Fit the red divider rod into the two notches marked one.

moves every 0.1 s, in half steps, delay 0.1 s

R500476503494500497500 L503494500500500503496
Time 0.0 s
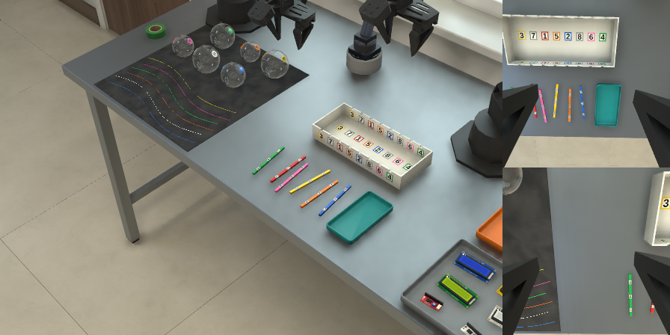C543 R504748620500600502569502427066 L561718564501600500569499427066

L494502500
L482518501497500503495
L463540500494500506500
R499474501 L445562501490498510496
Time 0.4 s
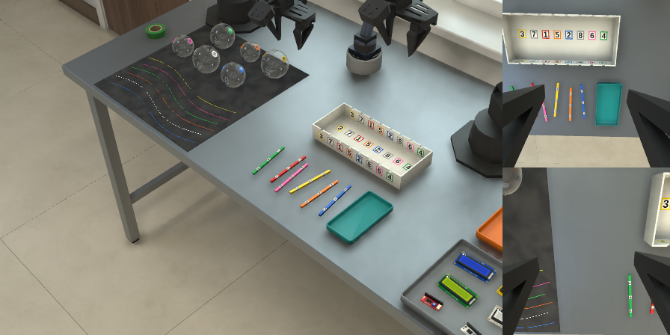C543 R504749620500600502569501428066 L560719564500600499569500427057

L429578500487498513500
L419588498486498514495
L411596498484500515500
L407600497483500517496
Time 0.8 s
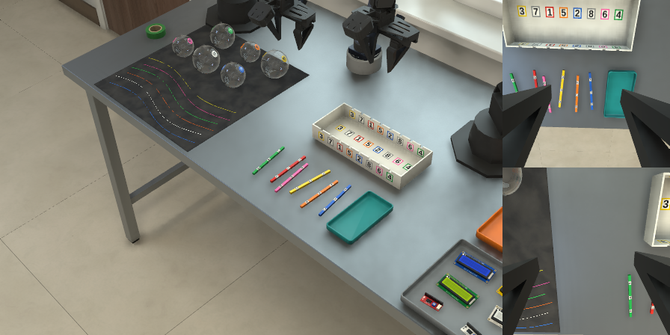C543 R504749620500600502569501428066 L550730563494600493570499428048

L404600497483500517500
L404598497483500517495
L404598497483500517500
L404600500483500517496
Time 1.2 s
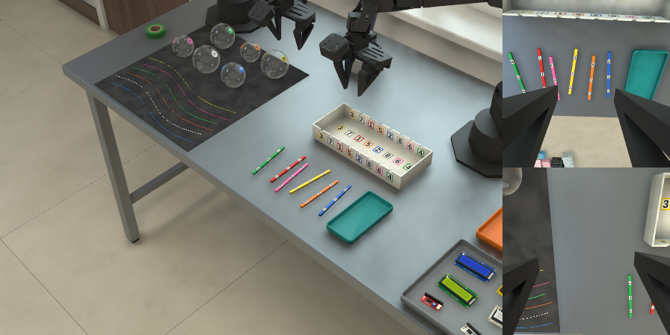C543 R504749620500600502569501428066 L535746562485598484571499429039

L405602498483500517500
L404602497484500518495
L402598493483500520500
L397592490484500521496
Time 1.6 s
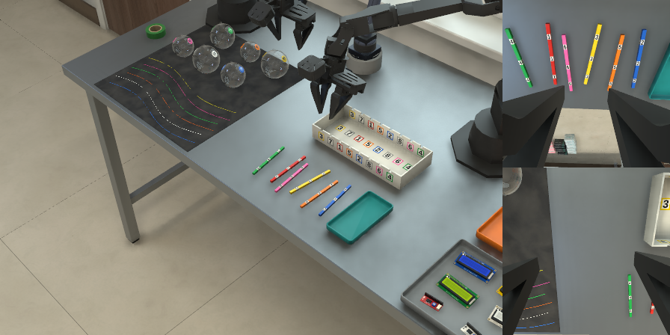C543 R504749620500600502569501428066 L520761562477594475571499430030

L398590488483500523500
L401588485484500521500
L408580484486500520500
L418574483489502514500
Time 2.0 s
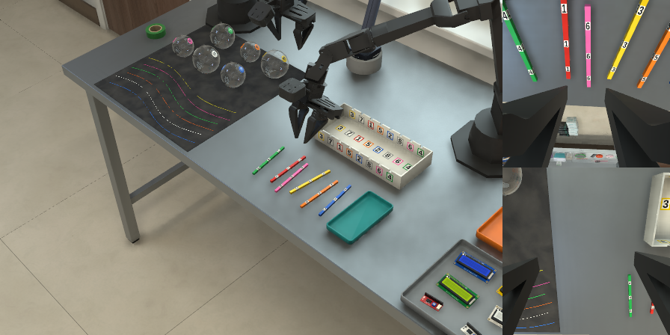C543 R504749620500600502569501428066 L508775560470590468573500431026

L435560483493502510500
L451542484
L468524484499500507500
L477510489
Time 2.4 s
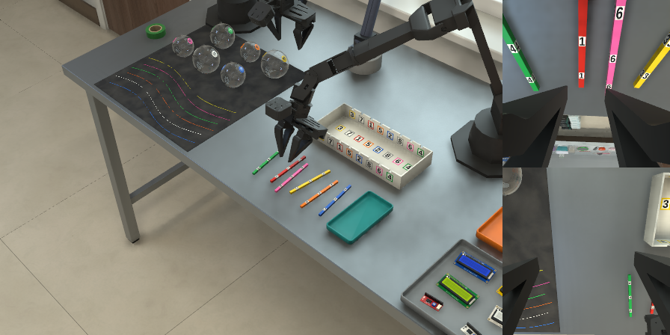C543 R504749620500600502569501428066 L498788557466587464572500431026

L483500491
hold
hold
hold
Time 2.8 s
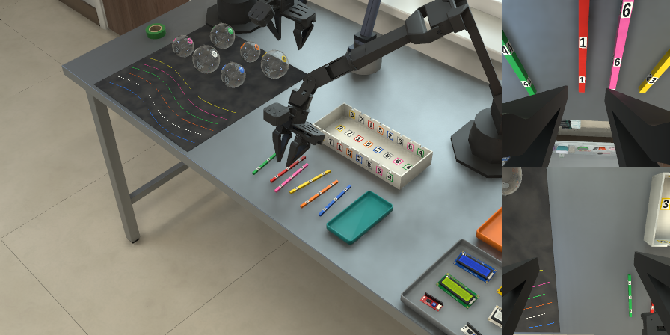C543 R504749620500600502569501428066 L497791556465587464572500431026

L489488497
L484496493
L482504490
L476516487
L472522486501498504500
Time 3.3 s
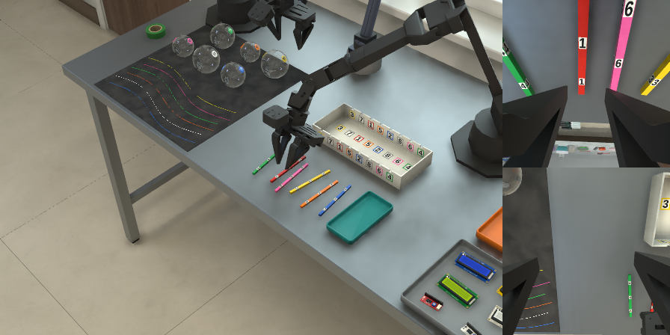C543 R504749620500600502569501428066 L496792555465587464572500431026

L472520486
L473514487
L477506489
L480500491500500506474
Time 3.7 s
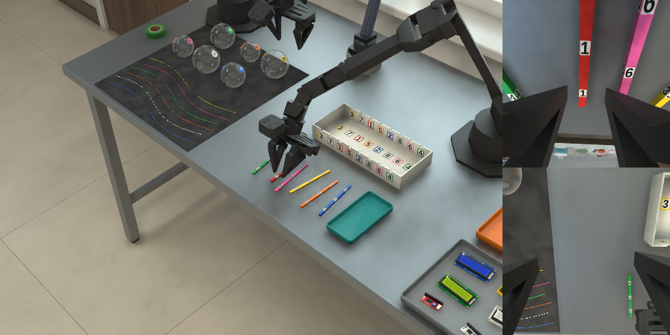C543 R504749620500600502569501428066 L494797553466587464573500431026

hold
hold
hold
hold
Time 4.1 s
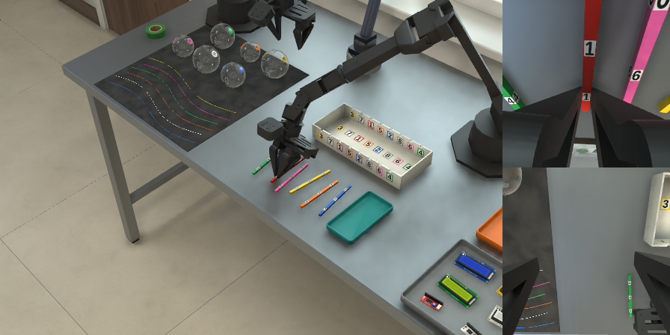C543 R504749620500600502569501428066 L493798553465587464573501431006

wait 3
L489450494500500508500
L489410494500500511500
L490374499
L494344506
L521340518
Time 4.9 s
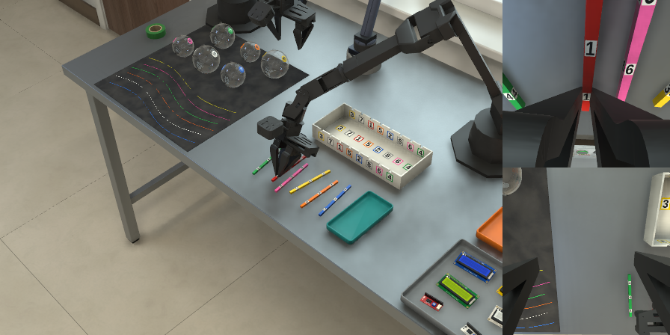C543 R504749620500600502569501428066 L494795553466587464572500431005

L555356533497500511500
L583380550
L603406561497502508500
L613428565
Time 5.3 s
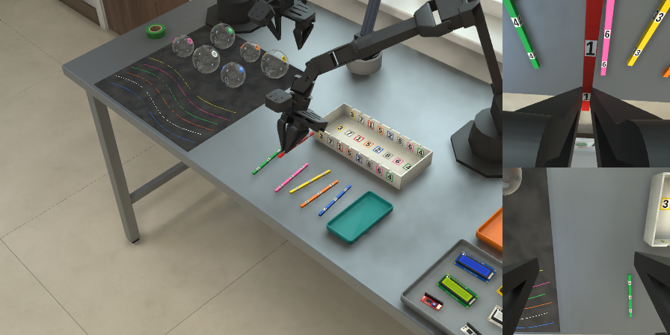C543 R504749620500600502569501428066 L500779557465586464573500431005

L620442567496502510500
L623454567
L621466568
L611486564499504510500
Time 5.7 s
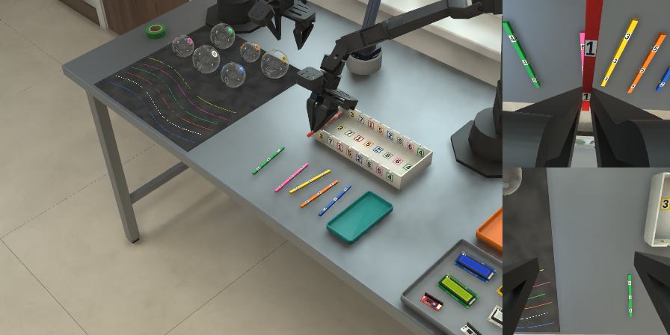C543 R504749620500600502569501428066 L516774566465586462573500432005

L597508556
L569528538499506504500
L540538523499506501500
L516534510
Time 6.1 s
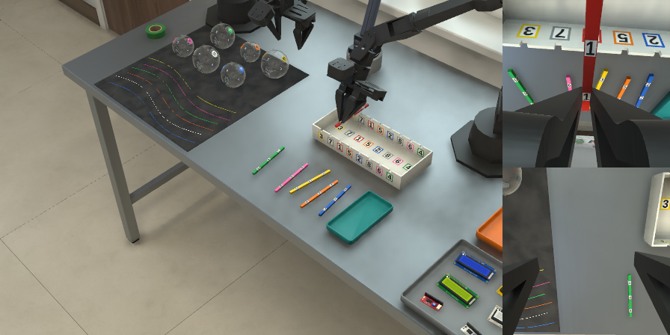C543 R504749620500600502569501428066 L534777576463585461573500431005

L504530504
L501526501
L499522501
hold
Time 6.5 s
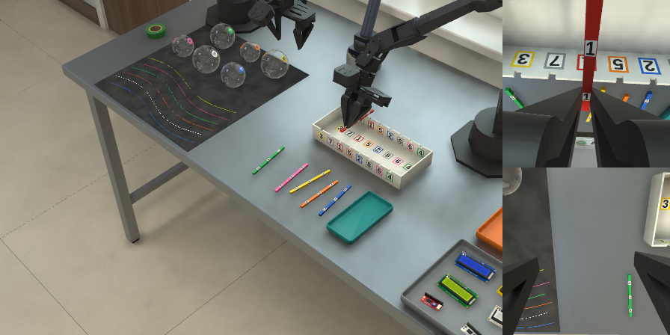C543 R504749620500600502569501428066 L536782577462584462572500430005

hold
hold
hold
L500504500499500501500
L500510497
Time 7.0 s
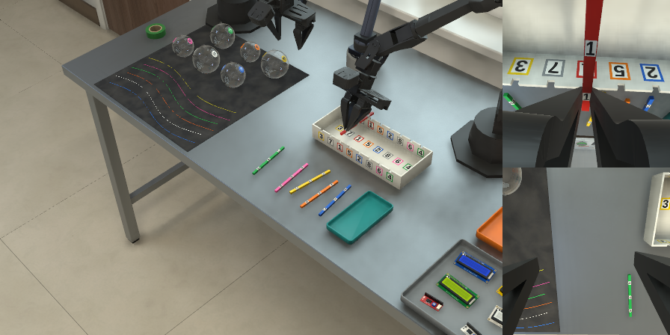C543 R504749620500600502569501428066 L536784577462584462571500430005

L500512497496500501500
L499512499
L497510500499500501500
L499510501499498501500
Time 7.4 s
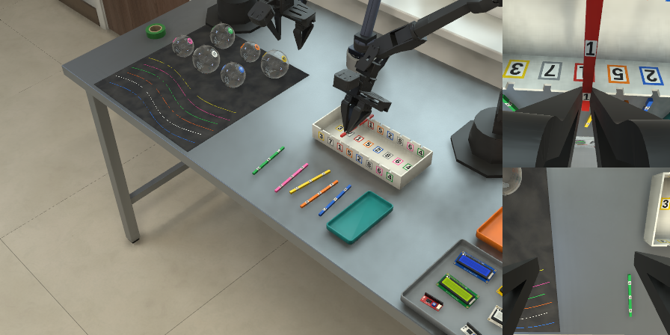C543 R504749620500600502569501428066 L536785576462584461572500430005

L499510501
L499512501500498500500
L499510501501500501500
L499508501
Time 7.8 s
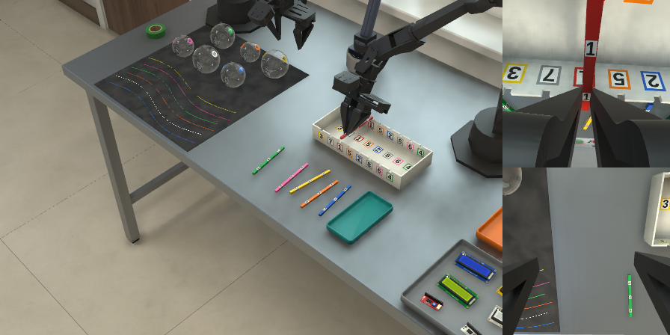C543 R504749620500600502569501428066 L536787576463584460573499432005

L496502501501502504500
L494498500501504504500
L496502499
L497508500501504501500
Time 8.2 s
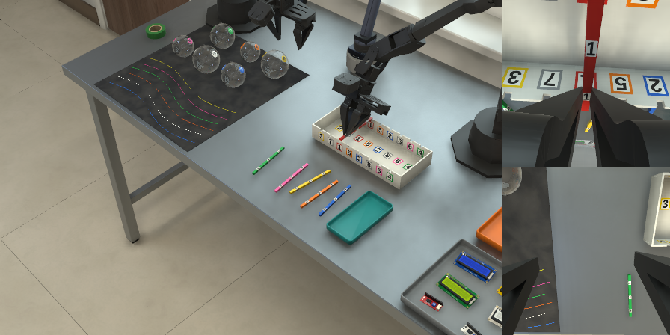C543 R504749620500600502569501428066 L536788577462583460572500431005

L500510497500502500500
L501512499
L503510497499500499500
hold
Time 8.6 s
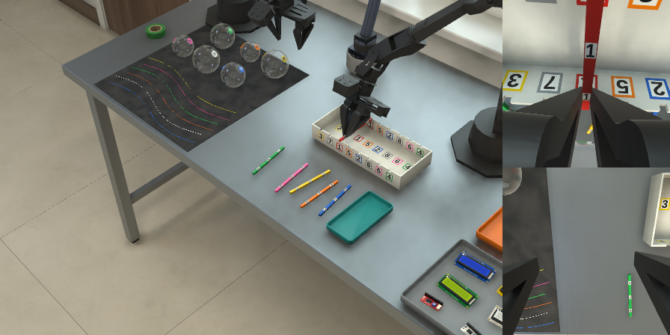C543 R504749620500600502569501428066 L536789577461583461571501430005

hold
L501504499499500499521
hold
hold
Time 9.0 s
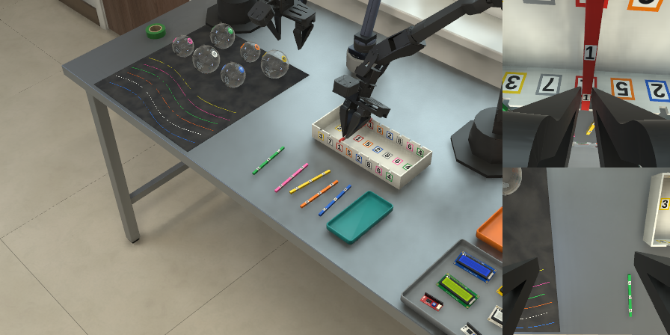C543 R504749620500600502569501428066 L536789576461583461572501430012

hold
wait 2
L497486500500500503500
L493462501501498507500
L489438500504498507500
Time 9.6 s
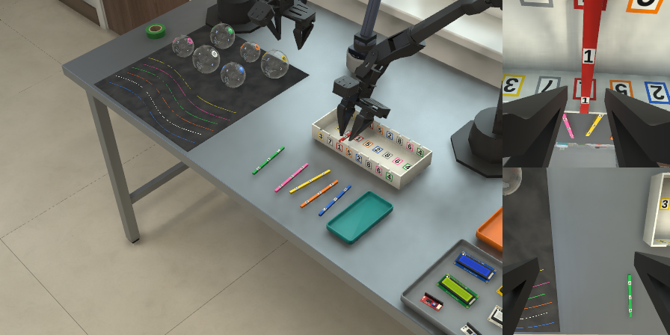C543 R504749620500600502569501428066 L536790576462584461572500430026

L487416499508498506500
L490398496513498501500
L499388490517498494500
L507380484520498492500
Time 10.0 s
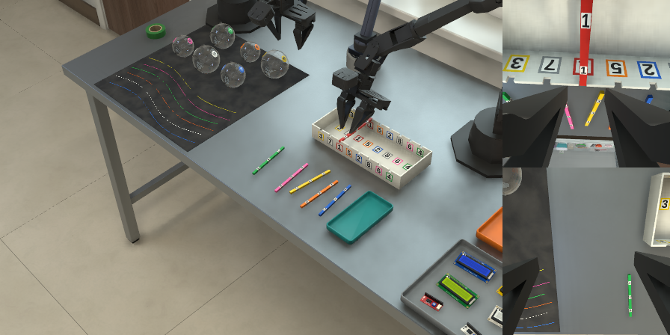C543 R504749620500600502569501428066 L536782576464586463572500430026

L518378479524498490500
L521390479521496493500
L517412480518496496500
L511434486
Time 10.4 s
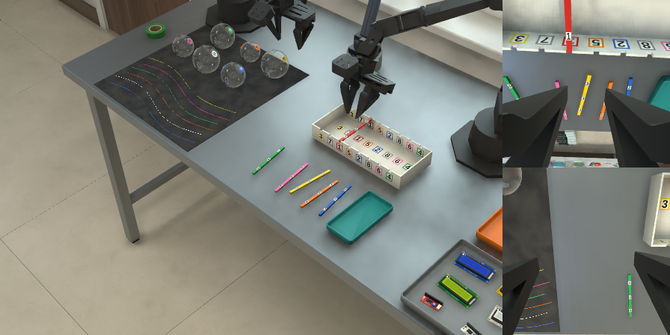C543 R504749620500600502569501428066 L539768573473592472572500430026

hold
L499464496
hold
L494472500501500507500
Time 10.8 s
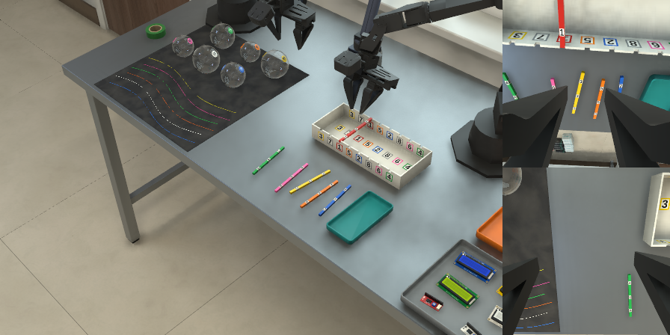C543 R504749620500600502569501428066 L541765572475594475572500431026

hold
hold
hold
hold
hold
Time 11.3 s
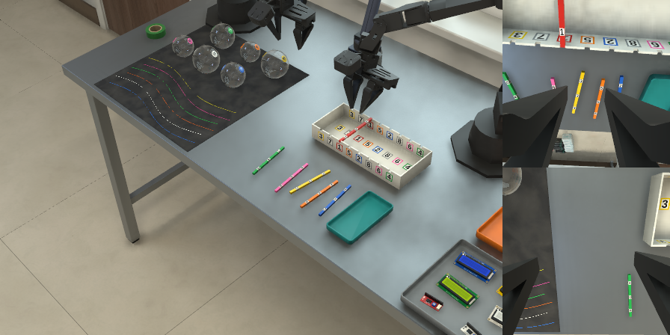C543 R504749620500600502569501428066 L541765572476594475572500431026

hold
hold
hold
hold
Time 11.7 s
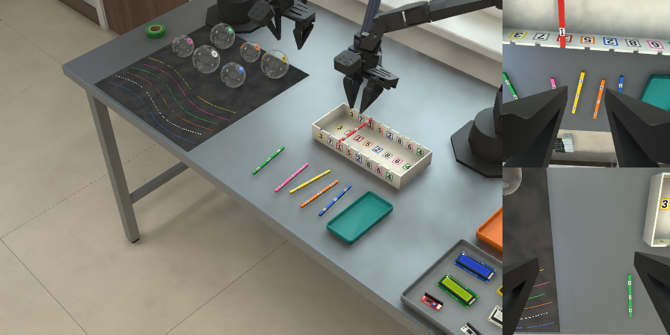C543 R504749620500600502569501428066 L541764572476594475572500431026

hold
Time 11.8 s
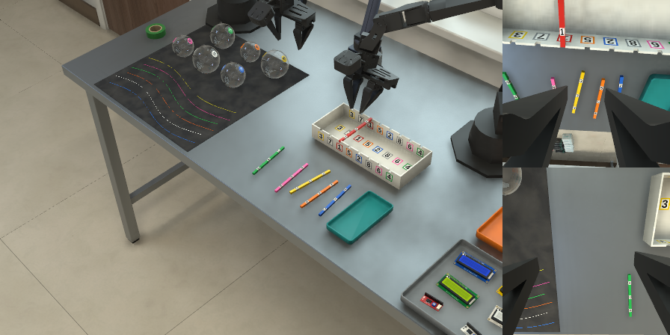C543 R504749620500600502569501428066 L541764572476594475572500431026

hold
hold
hold
hold
hold
hold
hold
hold
hold
hold
hold
L496476499
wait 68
R499476501494500500500
hold
hold
hold
hold
hold
hold
hold
hold
hold
hold
hold
hold
hold
hold
hold
hold
hold
hold
hold
hold
hold
hold
hold
hold
hold
hold
hold
hold
hold
hold
hold
hold
hold
hold
hold
hold
hold
hold
hold
hold
hold
hold
hold
hold
hold
hold
hold
hold
hold
hold
hold
hold
hold
hold
hold
hold
hold
hold
hold
hold
hold
done
